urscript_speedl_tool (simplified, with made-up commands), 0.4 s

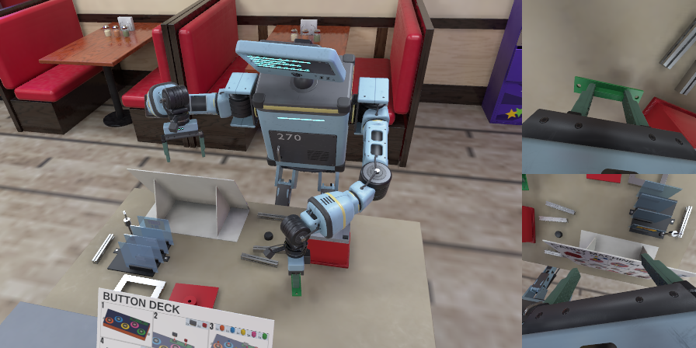R -297 728 1140, 3 98 -17, -98 0 -20, 110. L 65 1010 828, 1 100 0, 4 0 100, 49. Base. Camera 1074, -3 58 81, 100 5 0

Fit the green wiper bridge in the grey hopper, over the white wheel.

right: speedl(in_tool([0.000, 0.000, 0.000, 0.00, 0.00, 0.00]), a=5)
right: rq_move(0)
left: speedl(in_tool([-0.157, 0.023, -0.132, -0.01, 0.01, -0.85]), a=5)
left: rq_move(165)
set_base([0.000, 0.000, 0.000])
